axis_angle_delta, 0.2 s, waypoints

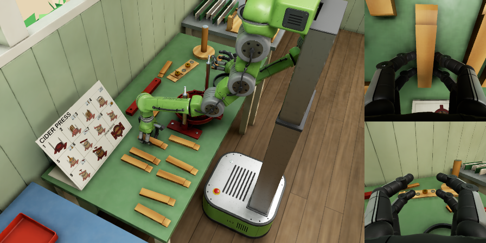R 363 -250 198, 94 -34 -1, -34 -94 1, 42, tips 18 -29 146, 18 29 146, -18 29 146, -18 -29 146. L 478 299 15, 0 0 -100, 1 100 0, 30, tips 18 23 147, 18 -23 147, -18 -24 146, -18 23 147. Base. Camera -126 1119 1228, 31 -61 -73, -89 -46 0

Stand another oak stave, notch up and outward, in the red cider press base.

right position: 0.0 0.0 0.0; rotation: 1.00 0.06 0.00 0.1; gripper: 4.2; thumb: 0.0 0.0 0.0; index: 0.0 0.0 0.0; middle: 0.0 0.0 0.0; ring: 0.0 0.1 0.0
left position: 0.0 0.0 0.0; rotation: 0.41 -0.91 -0.09 0.1; gripper: 1.4; thumb: 0.0 -0.5 -0.1; index: 0.0 0.8 -0.2; middle: 0.0 0.6 -0.1; ring: 0.0 -0.7 -0.2
base: 0.0 0.0 0.0
